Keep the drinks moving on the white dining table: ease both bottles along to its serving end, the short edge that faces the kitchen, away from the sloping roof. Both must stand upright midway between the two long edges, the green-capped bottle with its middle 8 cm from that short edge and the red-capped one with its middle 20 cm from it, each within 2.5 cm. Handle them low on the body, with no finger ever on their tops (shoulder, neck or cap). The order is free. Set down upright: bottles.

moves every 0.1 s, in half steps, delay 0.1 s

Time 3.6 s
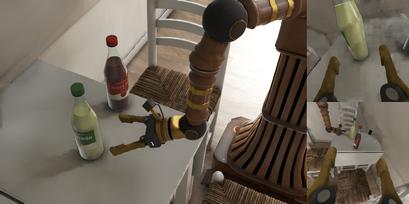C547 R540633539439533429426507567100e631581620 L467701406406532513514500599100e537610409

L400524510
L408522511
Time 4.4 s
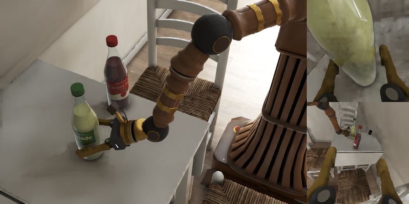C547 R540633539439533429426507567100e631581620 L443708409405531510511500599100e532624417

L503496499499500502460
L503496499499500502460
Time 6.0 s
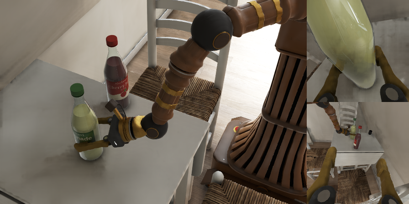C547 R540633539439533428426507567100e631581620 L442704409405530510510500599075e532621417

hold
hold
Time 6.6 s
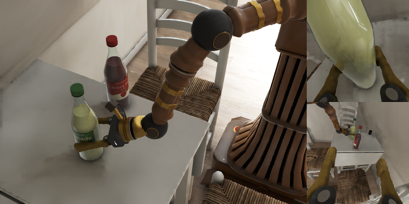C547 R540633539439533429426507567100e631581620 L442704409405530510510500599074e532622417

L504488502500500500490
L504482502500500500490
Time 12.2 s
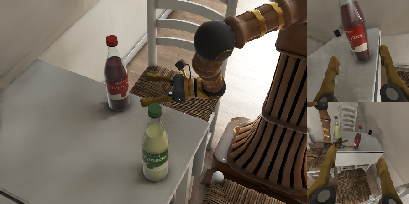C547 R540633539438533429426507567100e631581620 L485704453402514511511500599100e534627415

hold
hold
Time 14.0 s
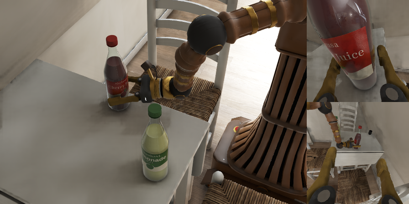C547 R540633539439533428426507567100e631581620 L461708457402515511511500599083e531629423

L503498497500500500490
L503498497500500500490
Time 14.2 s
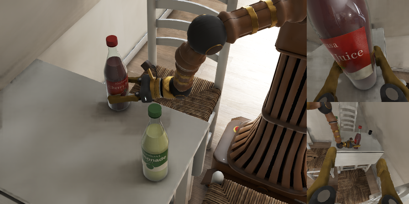C547 R540633539439533428426507567100e631581620 L461708457402515511511500599073e531629423

L503496497500500500490
L503484497e493496521
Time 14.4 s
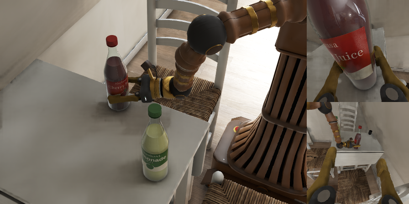C547 R540633539439533428426507567100e631581620 L461708457402515511511500599072e531629423

L503472497e494484515
L503470497e495486513
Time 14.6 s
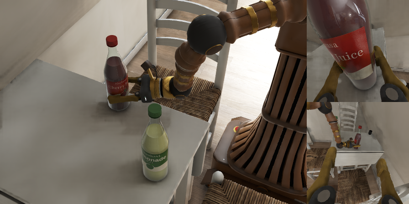C547 R540633539439533428426507567100e631581620 L461708457402515511511500599072e531629423

hold
L504480500
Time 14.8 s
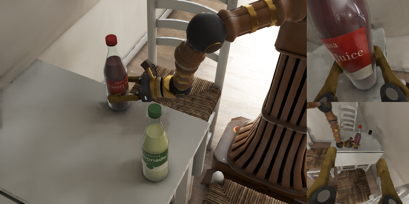C547 R540633539439533428426507567100e631581620 L461706456402516511511500599072e530627423

hold
L503488499
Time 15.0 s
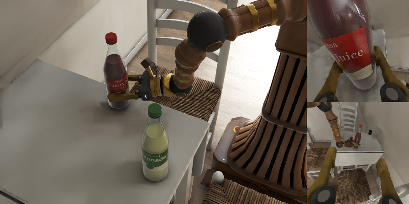C547 R540633539439533428426507567100e631581620 L461705456402516511511500599072e531626422

hold
hold
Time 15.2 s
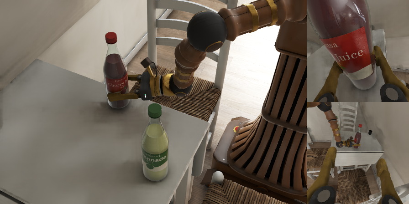C547 R540633539439533428426507567100e631581620 L461705456402516511511500599072e531626422

hold
L506492492500496500500
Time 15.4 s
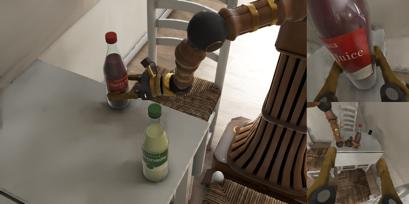C547 R540633539439533428426507567100e631581620 L461705456402516511511500599072e531626422

L508492482500490500500
L511492463500480500500e503516499
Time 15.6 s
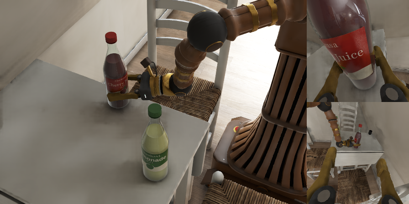C547 R540633539439533428426507567100e631581620 L461705456402516510511500599072e531626422

L514494447500472500500e510532481
L516496431500464500500e527552453
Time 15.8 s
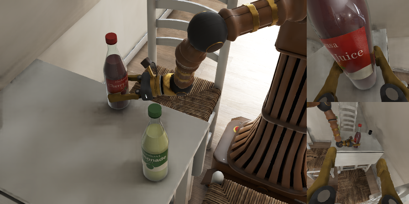C547 R540633539439533428426507567100e631581620 L461705454401516506506500600072e531626421

L518496421500458500500e540570437
L518492412500454500500e551582432
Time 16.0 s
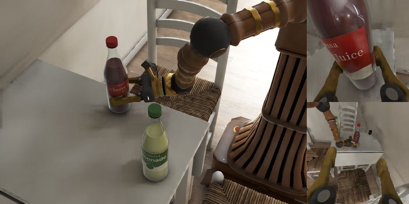C547 R540633539439533428426507567100e631581620 L462705450401516497497500600072e533629417

L518490408500452500500e553584442
L514486406501452503500e554586456
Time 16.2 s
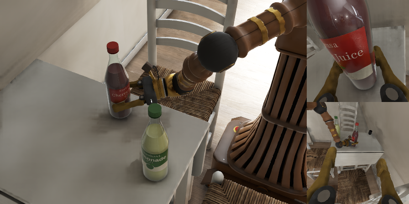C547 R540633539439533428426507567100e631581620 L463706443403516485485500599072e537634410

L511486407501452503500e546580474
L511486407499452502500e542580488
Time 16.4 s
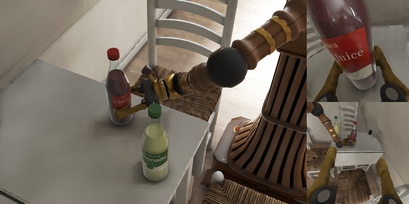C547 R540633539439533428426507567100e631581620 L464705436405516472472500596072e542640404

L511488407499450502500e537576500
L511488409499450502500e530574511
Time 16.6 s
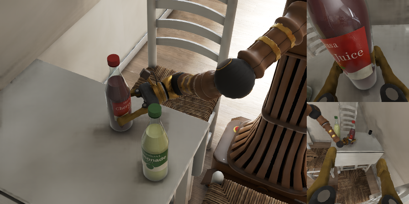C547 R540633539439533428426507567100e631581620 L464705429410516460459500591072e547646401

L511490409501450503500e522570520
L508490410501450503500e515566530
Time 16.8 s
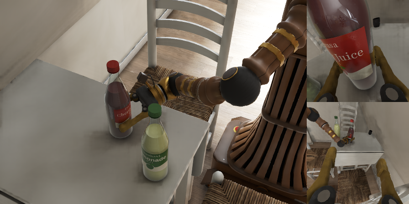C547 R540633539439533428426507567100e631581620 L465705422416516448447501585072e550650400

L508492410501452503500e506560537
L508494421500456500500e501554544
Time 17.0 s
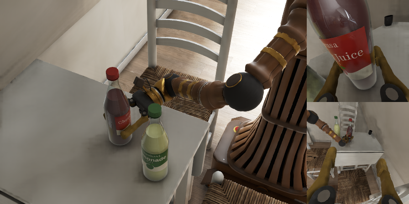C547 R540633539439533429426507567100e631581620 L465705415424516437436500577072e553655400

L509500432500462500500e493546547
L507504453502472501500e490542548
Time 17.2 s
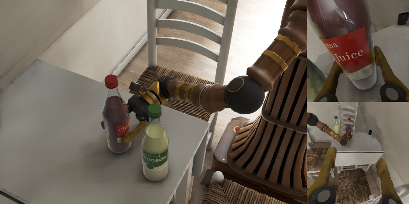C547 R540633539439533429426507567100e631581620 L465705408433516428427500568072e554658401

L506510470501482503500
L504508486
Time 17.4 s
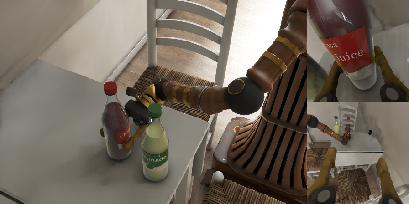C547 R540633539439533429426507567100e631581620 L466706403440516422421501561072e554661403

L504506495
hold
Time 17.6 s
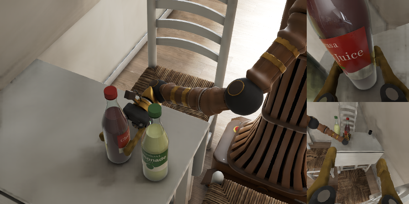C547 R540633539439533429426507567100e631581620 L466708401443516420419500558072e554662404

hold
hold
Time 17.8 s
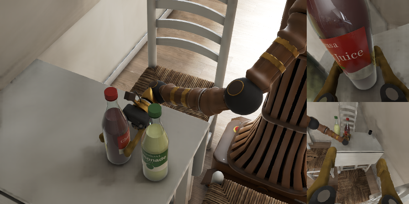C547 R540633539439533429426507567100e631581620 L466708401443515419418500558072e554663405

L504500502502500501520
hold
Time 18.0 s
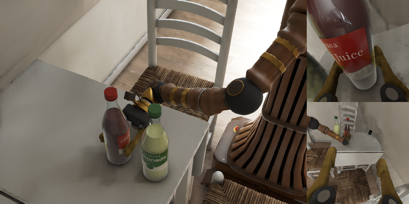C547 R540633539439533429426507567100e631581620 L466708401443515419418500558072e554663405

hold
L505502498500500500500
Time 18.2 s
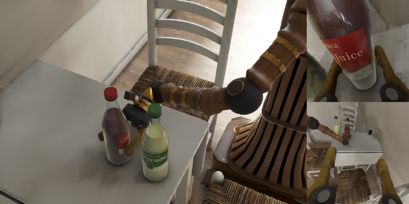C547 R540633539439533428426507567100e631581620 L466708401443515419418500558090e554663405

L505500498
L510498507
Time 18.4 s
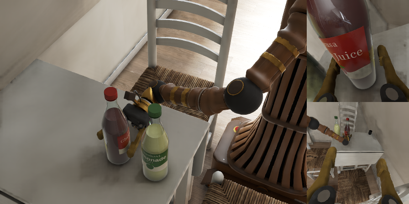C547 R540633539439533428426507567100e631581620 L466708401443516419418500558092e554663405

L517494516
L531490535
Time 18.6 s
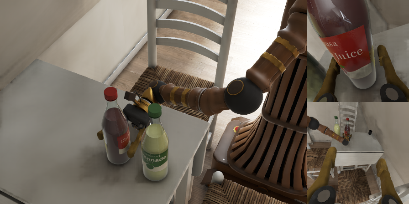C547 R540633539439533428426507567100e631581620 L466708401443515419418500558092e554663405

L543486551500502500500
L557478570500506500500
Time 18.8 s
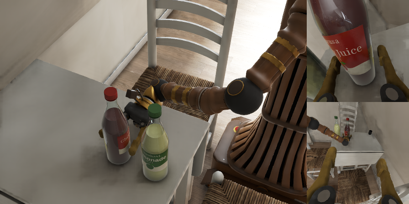C547 R540633539439533428426507567100e631581620 L468708404443515419418500558092e554663405

L567472578500512500508
L570466580500516500500e507512505
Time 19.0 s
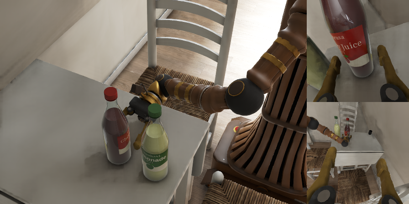C547 R540633539439533428426507567100e631581620 L471707409442516420419500559092e555663404

L570466575499518502500
L559470560499516502500
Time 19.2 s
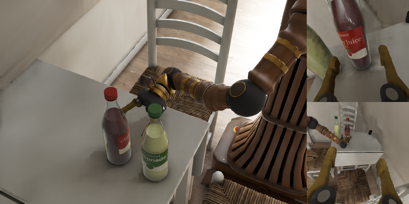C547 R540633539439533428426507567100e631581620 L477704415438516423422500562100e556663403

L545476543499512502500
L527486524
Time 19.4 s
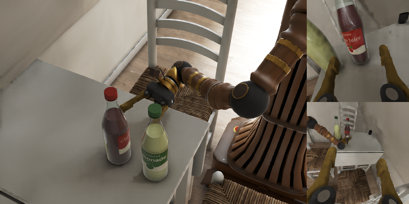C547 R540633539439533428426507567100e631581620 L482702421434516426425500566100e557663401

hold
hold
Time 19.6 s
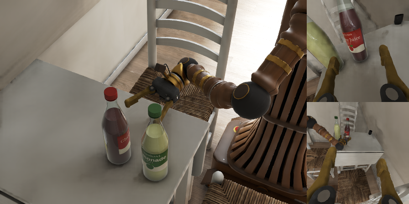C547 R540633539439533428426507567100e631581620 L484700424432516428427500568100e558662401

hold
hold
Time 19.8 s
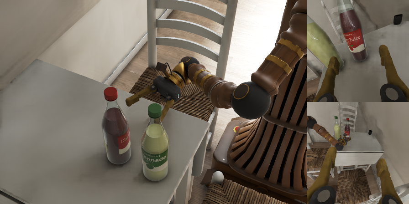C547 R540633539439533428426507567100e631581620 L485700424432515428427500569100e558662401

hold
hold
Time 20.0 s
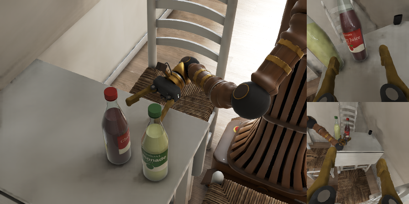C547 R540633539439533428426507567100e631581620 L485700424432515428427500569100e558663401

hold
hold
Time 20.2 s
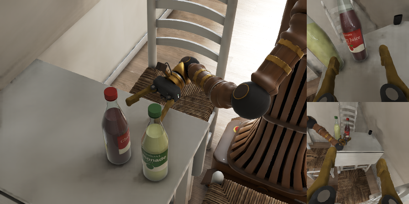C547 R540633539439533428426507567100e631581620 L485700424432515428427500568100e558663401

hold
hold
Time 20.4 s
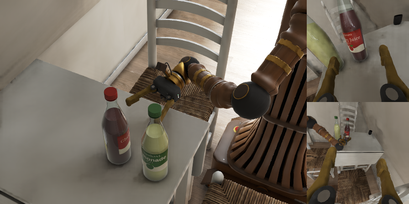C547 R540633539439533428426507567100e631581620 L485700424432515428427500568100e558663401

hold
hold
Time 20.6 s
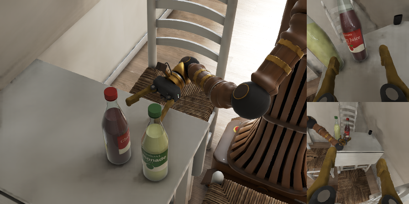C547 R540633539439533428426507567100e631581620 L485700424432515428427500568100e558663401

hold
hold
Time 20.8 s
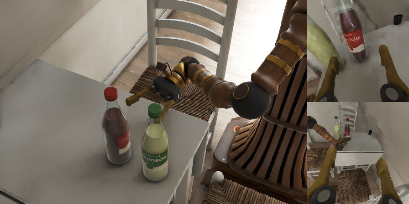C547 R540633539439533428426507567100e631581620 L485700424432515428427500568100e558663401

hold
hold
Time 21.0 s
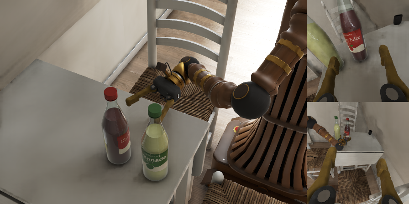C547 R540633539439533428426507567100e631581620 L485700424432515428427500568100e558663401

hold
hold
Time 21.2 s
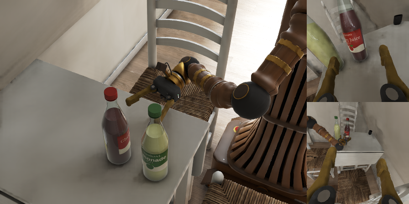C547 R540633539439533428426507567100e631581620 L485700424432515428427500568100e558663401

done
